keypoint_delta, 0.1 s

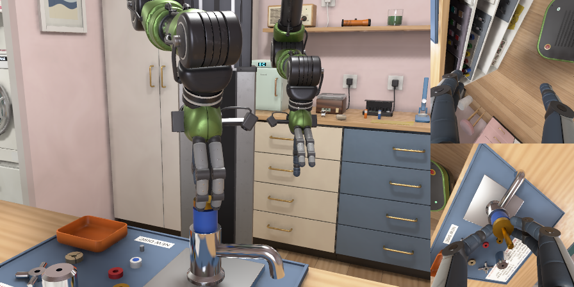R -16 225 607, 4 98 -20, 21 -20 -96, 27, tips 0 -22 145, 12 21 146, -12 22 146. L 213 291 1008, -2 90 -44, 3 44 90, 126, tips 0 75 145, 12 -74 147, -12 -74 147. Base. Camera 375, 0 22 97, 100 0 0

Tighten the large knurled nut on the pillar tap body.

R516500498494497488447503520t500512496i500490497m500490497 L500500500500500500500500499 B500500500
